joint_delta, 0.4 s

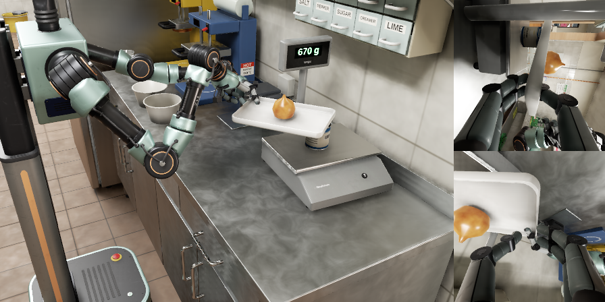R joints 32 23 123 39 -106 -106, 575 -250 242, 65 25 -72, -55 80 -22, 24, tips 0 -21 146, 12 20 146, -12 20 146. L joints 62 -20 27 -112 69 -86, 664 -204 186, 5 -98 -21, 1 -21 98, 0, tips 0 7 145, 12 -7 146, -12 -8 147. Torso joints 685. Camera -35 -1370 761, 39 78 -49, 89 -45 0

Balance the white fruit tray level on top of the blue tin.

R471455487439482445501t500500500i500500500m500499500 L500500501499500502500t500476486i500520489m500521489
